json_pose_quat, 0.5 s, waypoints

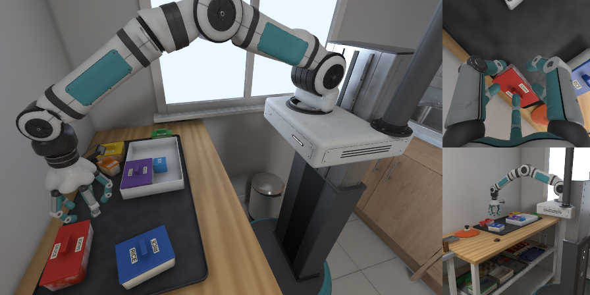R 751 109 999, 3 0 -100, -11 99 -1, 66, tips 0 -41 146, 39 -13 146, 24 33 147, -24 33 146, -39 -13 146. Base. Camera 476 544 1428, -18 -82 -55, -98 21 1
{"arm": {"position": [0.751, 0.109, 0.999], "rotation": [0.016, -0.055, 0.998, -0.002], "gripper": 0.066, "thumb": [0.000, -0.041, 0.146], "index": [0.039, -0.013, 0.146], "middle": [0.024, 0.033, 0.147], "ring": [-0.024, 0.033, 0.146], "little": [-0.039, -0.013, 0.146]}, "base": [0.000, 0.000, 0.000]}

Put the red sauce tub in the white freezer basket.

{"arm": {"position": [0.790, 0.187, 0.986], "rotation": [0.023, -0.066, 0.998, -0.001], "gripper": 0.067, "thumb": [0.000, -0.042, 0.147], "middle": [0.024, 0.034, 0.146]}}
